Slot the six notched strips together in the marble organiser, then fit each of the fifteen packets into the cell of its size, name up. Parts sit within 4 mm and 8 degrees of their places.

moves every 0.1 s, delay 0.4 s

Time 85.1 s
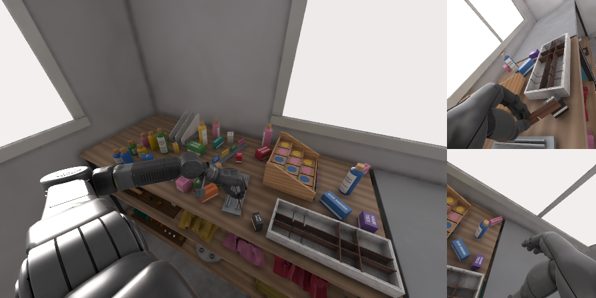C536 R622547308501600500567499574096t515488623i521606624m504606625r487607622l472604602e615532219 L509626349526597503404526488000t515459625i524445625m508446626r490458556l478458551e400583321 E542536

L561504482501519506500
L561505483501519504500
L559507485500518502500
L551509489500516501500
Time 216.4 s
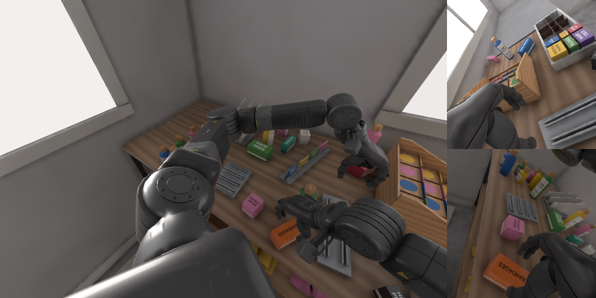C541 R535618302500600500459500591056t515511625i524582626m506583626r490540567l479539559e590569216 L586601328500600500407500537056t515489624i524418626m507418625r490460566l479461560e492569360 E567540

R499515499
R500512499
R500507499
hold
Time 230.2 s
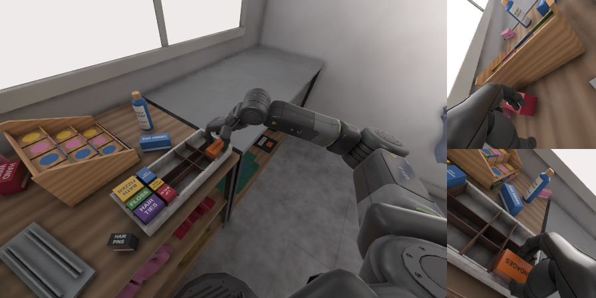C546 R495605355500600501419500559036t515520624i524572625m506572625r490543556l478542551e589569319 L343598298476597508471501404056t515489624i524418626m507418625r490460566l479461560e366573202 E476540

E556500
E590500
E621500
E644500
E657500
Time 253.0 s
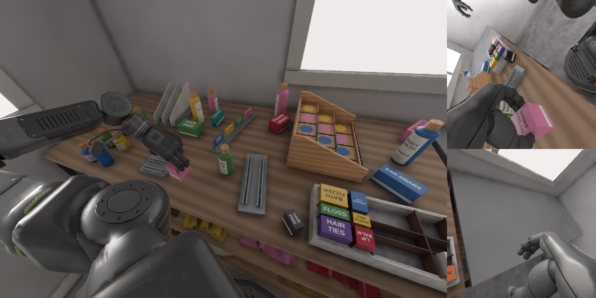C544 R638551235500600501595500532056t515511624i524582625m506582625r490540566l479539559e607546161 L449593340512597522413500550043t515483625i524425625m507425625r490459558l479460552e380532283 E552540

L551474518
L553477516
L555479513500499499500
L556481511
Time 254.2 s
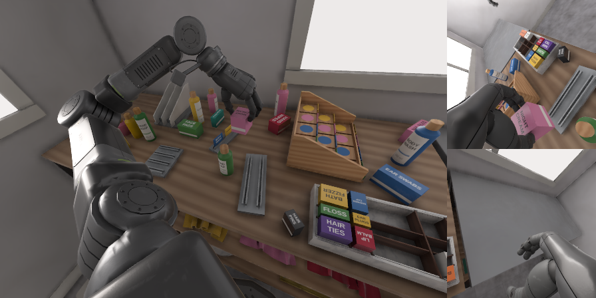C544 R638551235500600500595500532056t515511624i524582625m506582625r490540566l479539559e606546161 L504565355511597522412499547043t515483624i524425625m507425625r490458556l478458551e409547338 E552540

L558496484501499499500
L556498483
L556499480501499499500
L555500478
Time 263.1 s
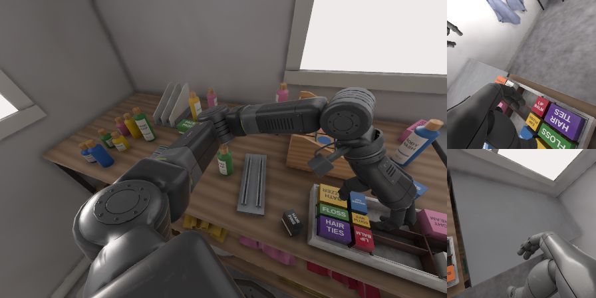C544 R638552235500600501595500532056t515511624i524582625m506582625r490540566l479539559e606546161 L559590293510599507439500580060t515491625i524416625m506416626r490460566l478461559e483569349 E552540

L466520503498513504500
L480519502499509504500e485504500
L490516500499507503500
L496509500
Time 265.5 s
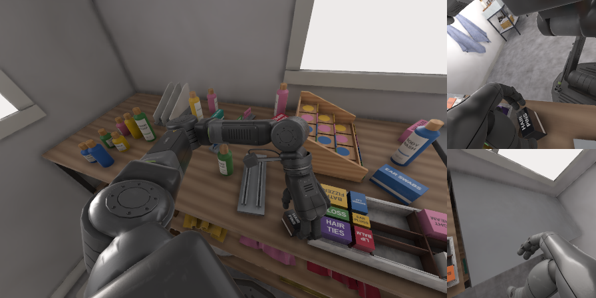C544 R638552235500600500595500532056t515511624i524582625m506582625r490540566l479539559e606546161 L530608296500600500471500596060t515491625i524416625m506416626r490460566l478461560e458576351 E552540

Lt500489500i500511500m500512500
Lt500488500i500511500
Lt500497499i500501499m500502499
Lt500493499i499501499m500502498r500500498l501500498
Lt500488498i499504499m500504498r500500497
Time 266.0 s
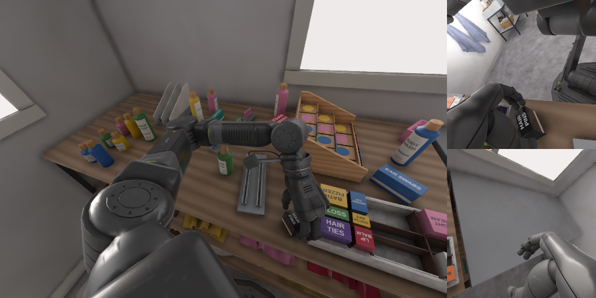C544 R638552235500600500595500532056t515511624i524582625m506582625r490540566l479539559e606546161 L530608296500600500471500596057t515490625i524418626m506418626r490460566l478461560e457576351 E552540

L499496500t500489499r500500497l501500497
L499489500t501489499i500506500m500507499r500500497
L500479500500498500500i500507500r500500497l501500498
L501469501500495500500r500500497l500500498
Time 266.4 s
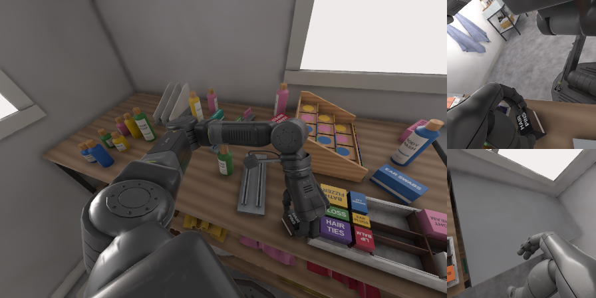C544 R638552235500600500595500532056t515511624i524582625m506582625r490540566l479539559e606546161 L530608296500600500471500596045t515484624i524424625m506424625r490460565l478461559e457576351 E552540

L506461503500491500500i499506499r500500497l500500498
L513453505500488500500
L524453507500486500500t501488498i499505499m499505499r500499497l500499498
L534457508500485500500
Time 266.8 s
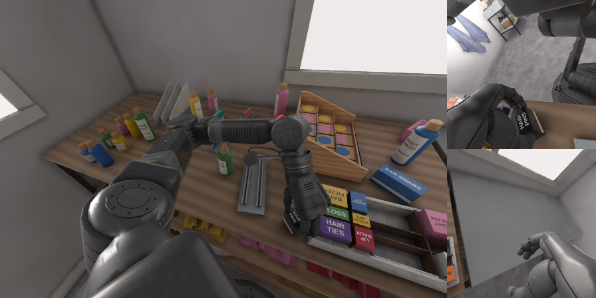C544 R638552235500600500595500532056t515511624i524582625m506582625r490540566l479539559e606546161 L530605296500600500470500595043t515483624i524425626m507425625r490460562l479461556e458575351 E552540

L543468507500485500500e536482499
L550476504500485500500r500499499l500499498e540483497
L553484500500485500500
L554491496501486499500
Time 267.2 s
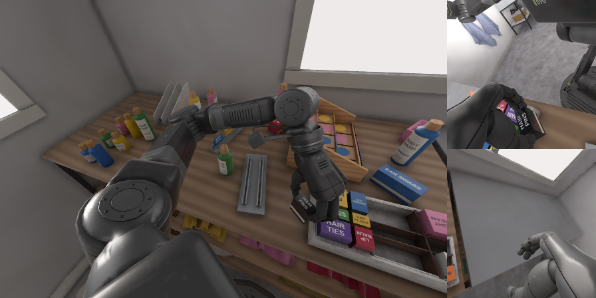C544 R638552235500600500595500532056t515511624i524582625m506582625r490540566l479539559e606546161 L535589298500600500457500590043t515483625i524425625m506425625r490460558l479460553e463568353 E552540

L555496493501486499500t500489498r499499499
L554501489501486499500
L554504486500485499500
L553507482500485499500
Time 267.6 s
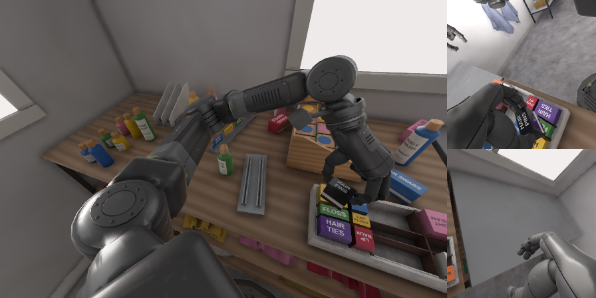C544 R638552235500600500595500532056t515511624i524582625m506582625r490540566l479539559e606546161 L553579299499600499440500580043t516483624i523425625m506425625r490458557l478459551e478562352 E552540

L551509479500485499500
L549511476501485499500
L546514472501485499500
L543516469501485499500e535497472
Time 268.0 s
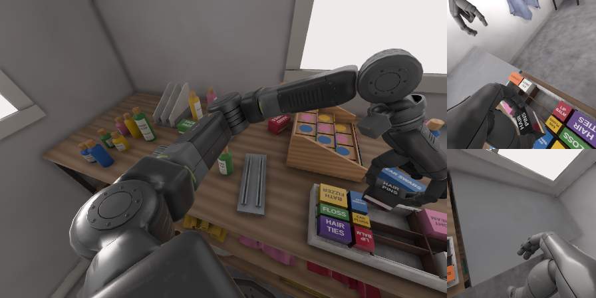C544 R638552234500600500595500532056t515511624i524582625m506582625r490540566l479539559e606546161 L576579295499600500425499566043t515483624i523425625m506425625r490458556l478459551e498559344 E552540

L534519470500486499500
L522522477500489499500
L510523487500493499500
L503519495
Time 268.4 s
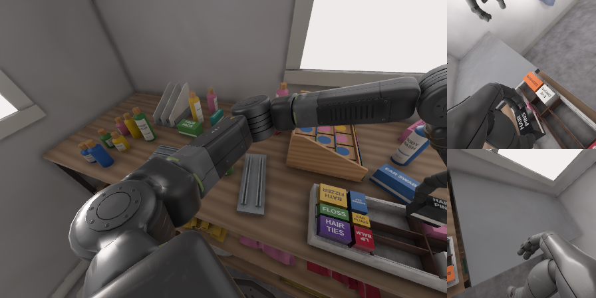C544 R638552234500600500595500532056t515511624i524582625m506582625r490540566l479539559e606546161 L593583287499600500415499552043t515483624i523425625m506425625r490458556l478459551e509559337 E552540

L499512499
L498506500500500499500
hold
hold
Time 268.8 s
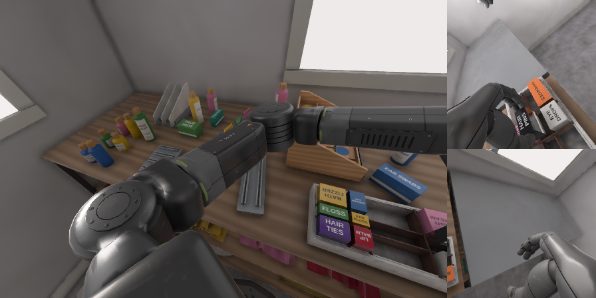C544 R638552235500600501595500532056t515511624i524582625m506582625r490540566l479539559e605546161 L603591278499600500408499539043t515483624i523425625m506425625r490458556l478459551e517560330 E552540

hold
hold
hold
hold
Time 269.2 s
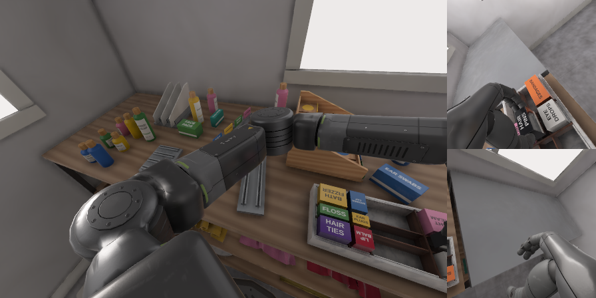C544 R638551235500600501595500532056t515511624i524582625m506582625r490540566l479539559e606546161 L603594278500600500407500538043t515483624i523425625m506425625r490458556l478459551e517562329 E552540

L498498500
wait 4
L499501500499501500500
L499503499498501500500
L499505500498501500500
L498505500
L498505500
L498505500
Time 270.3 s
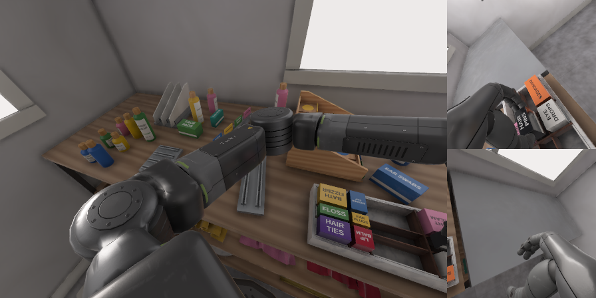C544 R638551235500600501595500532056t515511624i524582625m506582625r490540566l479539559e606546161 L603594278500600500408500538043t515483624i523425625m506425625r490458556l478459551e517562330 E552540

L499505500
L499505500
L499505500
L499505500
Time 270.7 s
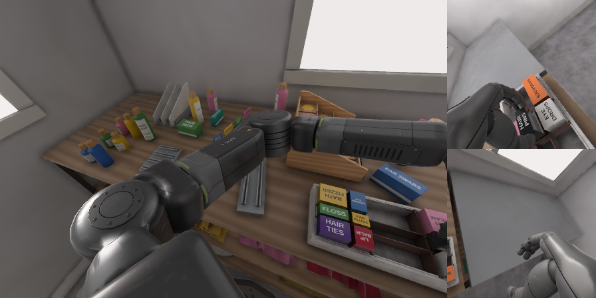C544 R638551235500600501595500532056t515511624i524582625m506582625r490540566l479539559e606546161 L603597278500600498408500539043t515483624i523425625m506425625r490458556l478459551e516564330 E552540

L499505500
L498505500
L498505500
L498504500
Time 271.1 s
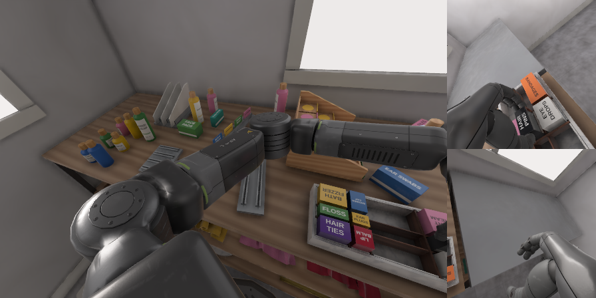C544 R638551235500600501595500532056t515511624i524582625m506582625r490540566l479539559e606546161 L603599277500600498408500539043t515483624i523425625m506425625r490458556l478459551e516565330 E552540

L499504500
L499505500
L499505501t499489499r500499500
L499505500
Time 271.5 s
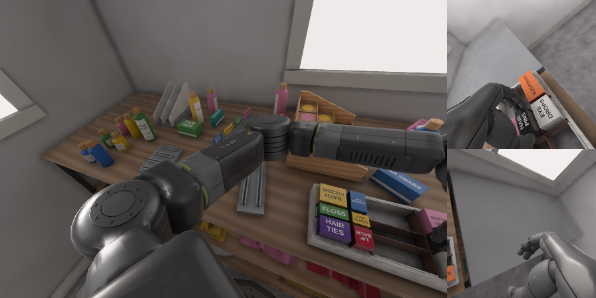C544 R638551235500600501595500532056t515511624i524582625m506582625r490540566l479539559e606546161 L603601277500600498408500539043t515483624i523425625m506425625r490458556l478459551e516567330 E552540

hold
hold
hold
Lt501494499i500503499m500503499
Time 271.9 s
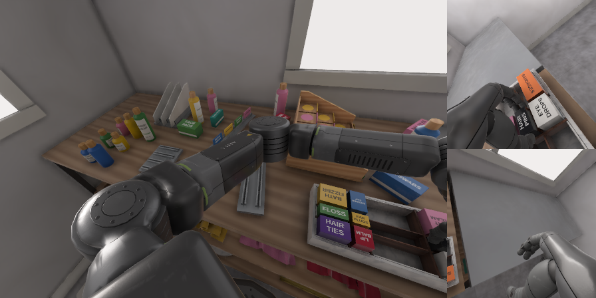C544 R638551235500600501595500532056t515511624i524582625m506582625r490540566l479539559e606546161 L603604277500600498408500539043t515483624i523425625m506425625r490457556l478459551e515568329 E552540

L498498501t501500500i500501500m500501500
Lt500501500i500499500m500499500
Lt500501500i500498500m500498500
L499499500t500502500i500497500m500497500
L499497500t500502500i500497500m500497500
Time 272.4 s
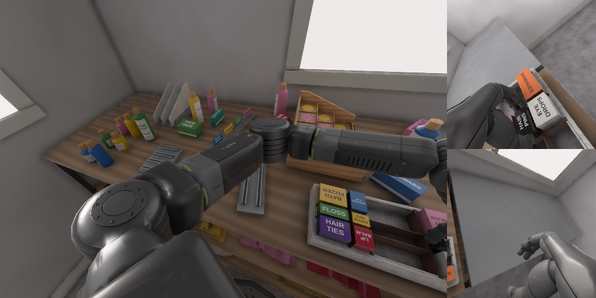C544 R638551235500600501595500532056t515511624i524582625m506582625r490540566l479539559e606546161 L603605277500600498408500539044t514484624i523425625m506425625r490457556l478459551e515569329 E552540

L499488500t500507500i500492500m500492500r500502503l500500502
L498478500t500510500i500489500m500489500r500501503l500501503
L492473502499495500500t501508500r500502507l501502506e498484505
L484476506499489501500l501501503
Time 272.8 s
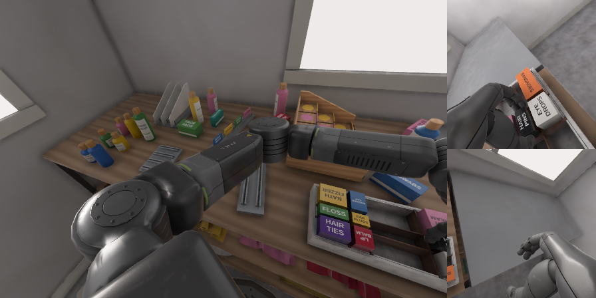C544 R638551235500600501595500532056t515511624i524582625m506582625r490540566l479539559e606546161 L603604278500600498408500539049t514486624i524422625m506422626r490457556l478459551e515568329 E552540

L474480513499483501500r500500504
L466483518498481500500r500500502l500500502
L462484523498479500500r500500502
L462485526498479500500
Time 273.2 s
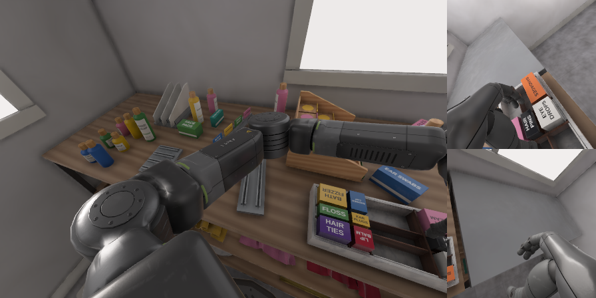C544 R638552235500600501595500532056t515511624i524582625m506582625r490540566l479539559e606546161 L602597278500600498407501536069t515495625i524411625m506411626r490459562l478460555e515566330 E552540

L463485528498478501500r500501501l500500502
L464485530498479501500e470491520
L465485533498479501500l501500501
L466485535498479500500
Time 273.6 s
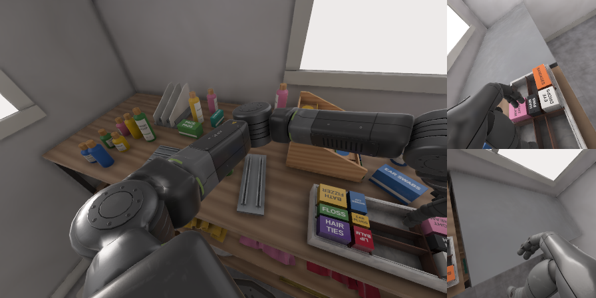C544 R638552235500600501595500532056t515511624i524582625m506582625r490540566l479539559e606546161 L590591285500600495401501511070t515496625i524411625m506411626r490459565l478460558e507562338 E552540

L467485537498478500500
L468485537499479500500
L469485539499479500500
L471486539499479500500
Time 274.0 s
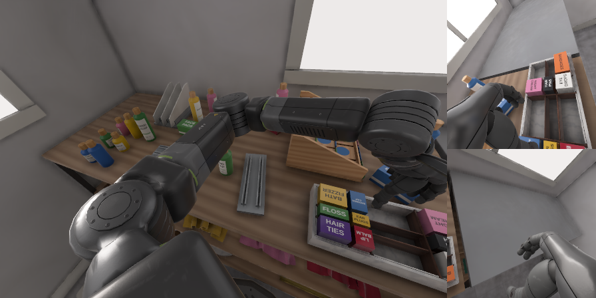C544 R638552234500600501595500532056t515511624i524582625m506582625r490540566l479539559e606546161 L576586297502600493402500483070t515496625i524411625m506411626r490460566l479460559e495559346 E552540

L472486541498478499500e467491509
L473486542498479499500e467490507
L474486544499479499500
L476488543499479499500
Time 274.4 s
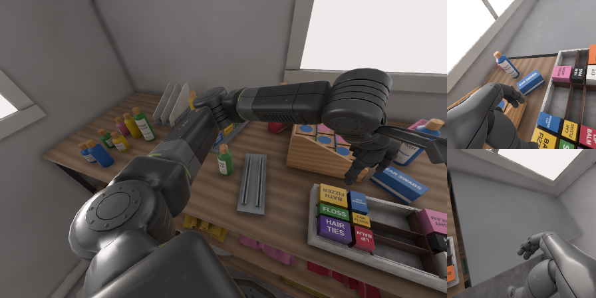C544 R638551234500600501595500532056t515511624i524582625m506582625r490540566l479539559e606546161 L565580311505600491410500456070t515496625i524411625m506411626r490460566l479460559e483557351 E552540

L478489544499478499500
L480489545499478499500
L482490546499479499500
L483491547499479499500
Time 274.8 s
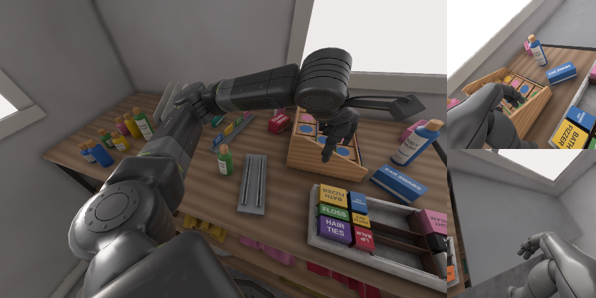C544 R638552235500600501595500532056t515511624i524582625m506582625r490540566l479539559e606546161 L556576327509599491426500432070t515496625i524411625m506411626r490460566l479460559e470554354 E552540

L484493547499479499500
L485494547500479498500e488496500
L488496547500479498500e491496500
L490498548500478498500
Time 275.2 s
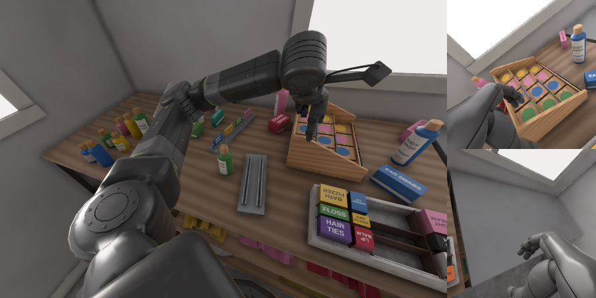C544 R638552235500600500595500532056t515511624i524582625m506582625r490540566l479539559e606546161 L549572345513599492448500414070t515496625i524411625m506411626r490460566l479460559e462553355 E552540

L492501548500478498500
L494504547500479498500
L496508546501479498500
L499511544501479498500
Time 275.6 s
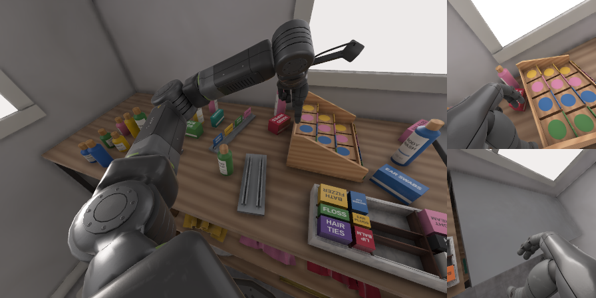C544 R638552235500600500595500532056t515511624i524582625m506582625r490540566l479539559e606546161 L544570363517598495474500403070t515496625i524411625m506411626r490460566l479460559e457552355 E552540

L501516543501479498500
L503520541501478498500
L504526536501478498500e521506499
L506531531501479498500
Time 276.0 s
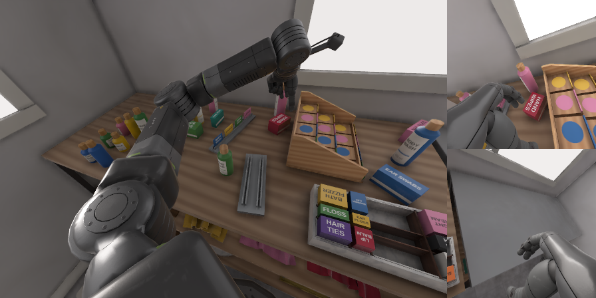C544 R638552235500600500595500532056t515511624i524582625m506582625r490540566l479539559e606546161 L542573384520598501506500400070t515496625i524411625m506410626r490460566l479460559e459553355 E552540

L506537525501479498500
L506539519501479498500
L504537511502481499500
L502531506502485499500
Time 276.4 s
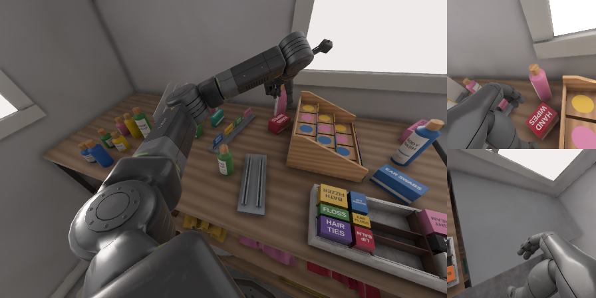C544 R638551234500600500595500532056t515511624i524582625m506582625r490540566l479539559e606546160 L544583399522597507534499406070t515496625i524411625m506410626r490460566l479460559e467555354 E552540

L501523502501490499500
L500514501501493499500
L500506500
hold
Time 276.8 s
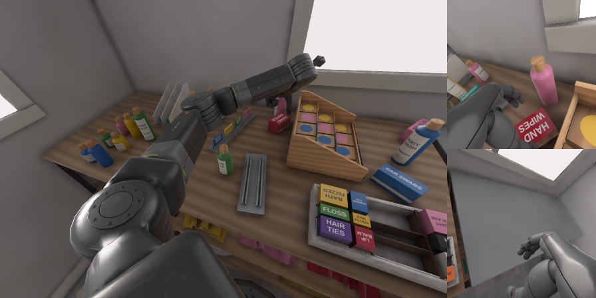C544 R638551234500600500595500532056t515511624i524582625m506582625r490540566l479539559e606546160 L545595404521597513554500416070t515496625i524411625m506410626r490460566l479460559e473560353 E552540

hold
hold
L499499499
L499500499
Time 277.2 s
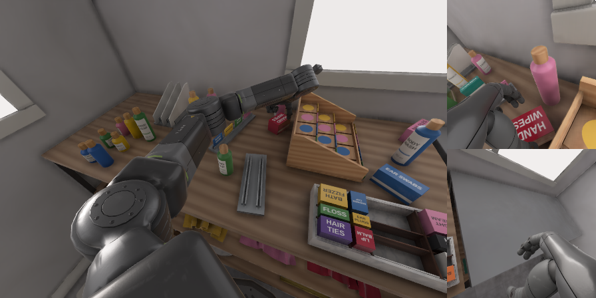C544 R638551234500600500595500532056t515511624i524582625m506582625r490540566l479539559e606546160 L546601405520597516561500421070t515496625i524411625m506410626r490460566l479460559e477563352 E552540

L500505499
L500511499
L500515499
L499515499e501503499
L499511499
L499507499
hold
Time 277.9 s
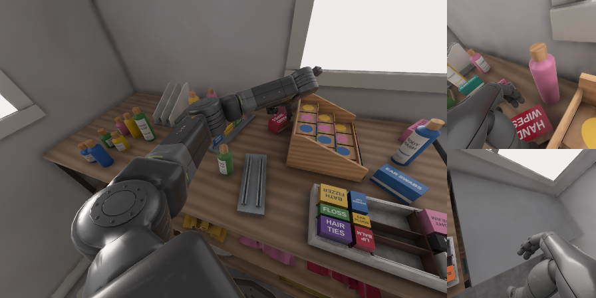C544 R638551234500600500595500532056t515511624i524582625m506582625r490540566l479539559e606546160 L546603405520597516561500421070t515496625i524411625m506410626r490460566l479460559e477564351 E552540

hold
hold
hold
hold
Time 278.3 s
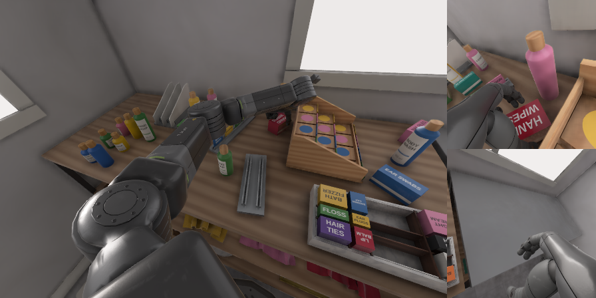C544 R638552234500600500595500532056t515511624i524582625m506582625r490540566l479539559e606546160 L546609405520597516561500421070t515496625i524411625m506410626r490460566l479460559e477566351 E552540

L500498499
hold
hold
L499499499
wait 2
Lt500498500i500503500m500503500
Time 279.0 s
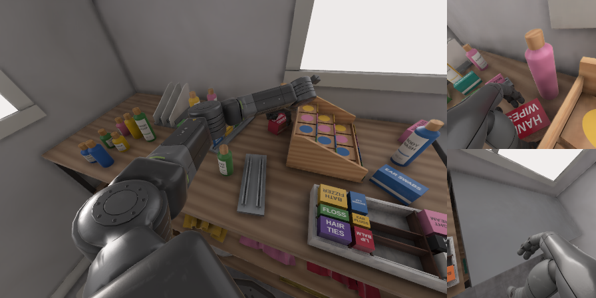C544 R638552234500600500595500532056t515511624i524582625m506582625r490540566l479539559e606546160 L546609405520597516561500421070t515496625i524411625m506410626r490460566l479460559e477566351 E552540

Lt500492500i500509500m500508500
Lt500489500i500512500m500512500
Lt500489500i500511500m500511500
Lt500497500i500505500m500505500
Lt500499500i500501500m500501499
Lt500494500i500502500m500502499r500499499l500500499
Lt501488499i500504500m500504499r500500497l500500497
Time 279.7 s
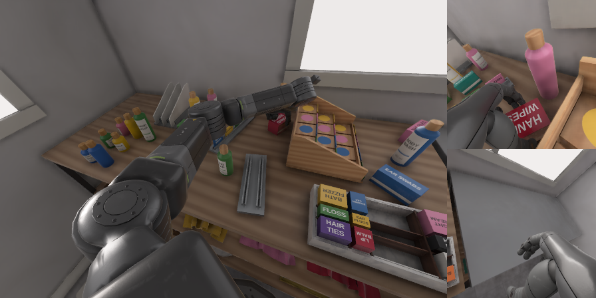C544 R638552234500600500595500532056t515511624i524582625m506582625r490540566l479539559e606546160 L546609404520597516561500421056t515489625i524419625m506418626r490460566l479460559e477566351 E552540

L499497499i499504499
L499491499t501488499i499507499m500507499r500500497l501500498
L499483500t500488499i499508499r500500497l501499498
L500471500l501499498
L500461499i500507499r500500497l500500498
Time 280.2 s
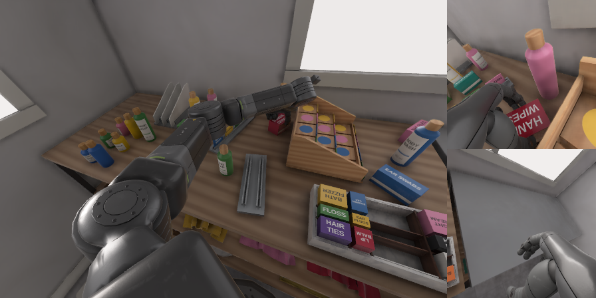C544 R638552234500600500595500532056t515511624i524582625m506582625r490540566l479539559e606546160 L546609404520597516561500421051t515487625i524421626m506421625r490460564l479460557e477566351 E552540

L500449499t501487498l500500498
L499442499r500499497l500500498
L500438499500501500500e507470500
L500437498500503500500l500499498e508468500
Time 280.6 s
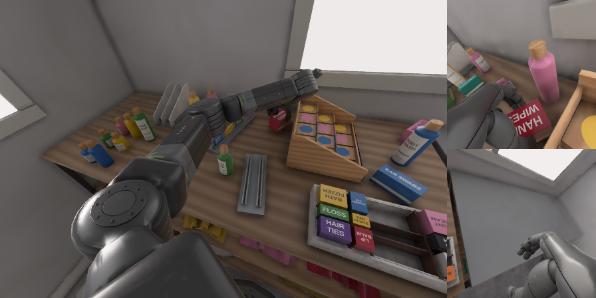C544 R638552234500600500595500532056t515511624i524582625m506582625r490540566l479539559e606546160 L546602405520597516561500421050t515487625i523422625m506422626r490460561l479460555e477564351 E552540

L502438495500506500500e508469499
L505441489499509500500r500499499e507472497
L512445480500510500500
L518450471500511500500
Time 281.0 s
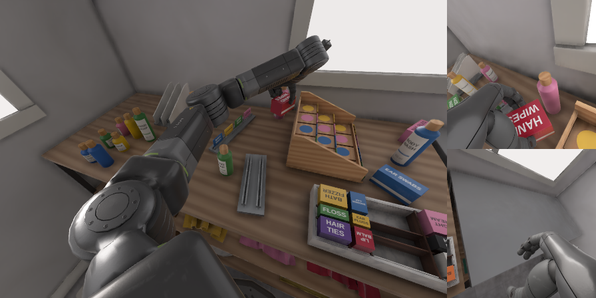C544 R638552234500600500595500532056t515511624i524582625m506582625r490540566l479539559e606546160 L547577404521597516560500420050t515487624i524423625m506422626r490459557l479459552e479552352 E552540

L523462462500511500500r499499499
L528471455500511500500e517485492
L530482451500511500500e513484492
L531490449500511500500e512479491
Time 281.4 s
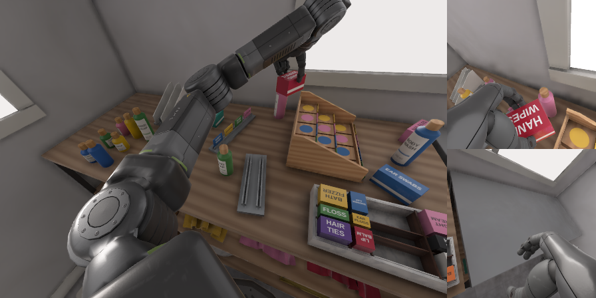C544 R638551234500600500595500532056t515511624i524582625m506582625r490540566l479539559e606546160 L550558399522597513551500414050t515487624i524423625m506422626r490458557l478459551e481544351 E552540

L531496449500511500500e510477490
L531501449500510500500e513476488
Re500500500 L531507449500510500500e514477487
L532509449499510499500e516478485
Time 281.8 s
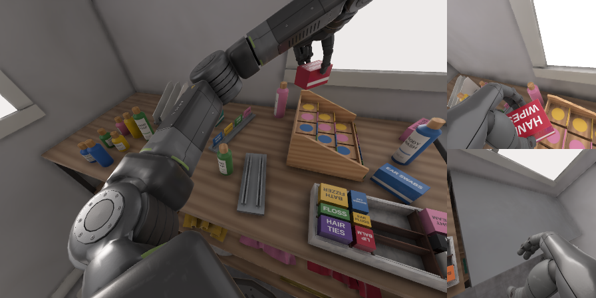C544 R638551234500600500595500532056t515511624i524582625m506582625r490540566l479539559e606546161 L562548380524597509536500407050t515487624i524423625m506422626r490458556l478459551e487535347 E552540

L530512451499510500500e519488486
L530511451499511500500e522496486
L530514451500511500500e526501485
L530516451500510499500
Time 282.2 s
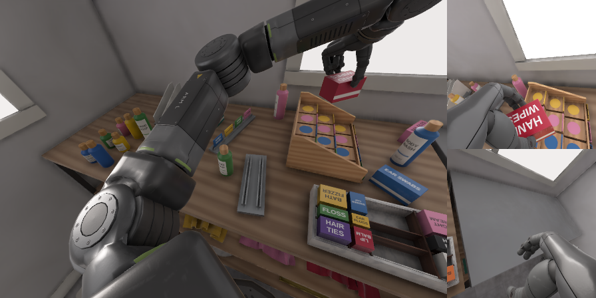C544 R638552235500600501595500532056t515511624i524582625m506582625r490540566l479539559e606546161 L573550363525597507525501403050t515487624i524423625m506422626r490458556l478459551e492529344 E552540

L530517451500510499500
L529517452500510500500
L528518453500510500500
L529519452499510500500e528507477
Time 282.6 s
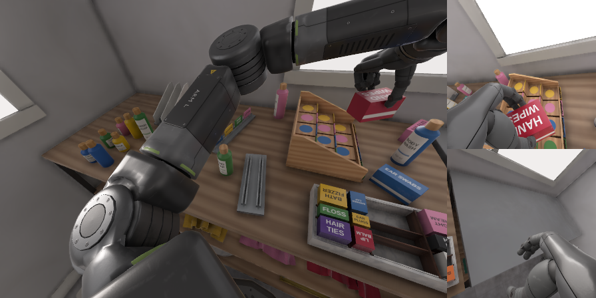C544 R638552234500600500595500532056t515511624i524582625m506582625r490540566l479539559e606546161 L585555344525597503511500401050t515487624i524423625m506422626r490458556l478459551e500525339 E552540

L529520453499510499500
L529521453500511499500
L529522453500511500500
L529522453500511500500
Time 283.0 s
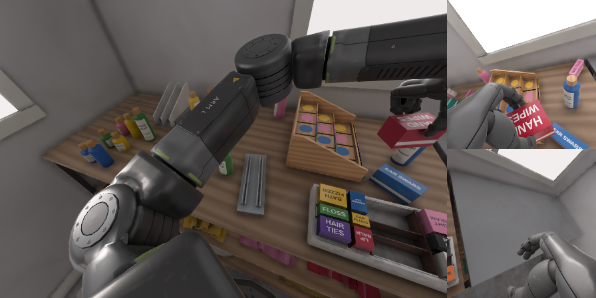C544 R638552235500600501595500532056t515511624i524582625m506582625r490540566l479539559e606546161 L598564323525597499496500400050t515487624i524423625m506422626r490458556l478459551e513529330 E552540

L529523453500510500500t502488499r500499500e526513467
L528525454500511499500e524513467
L527527456500511499500e523520467
L525528459500511499500e519522469
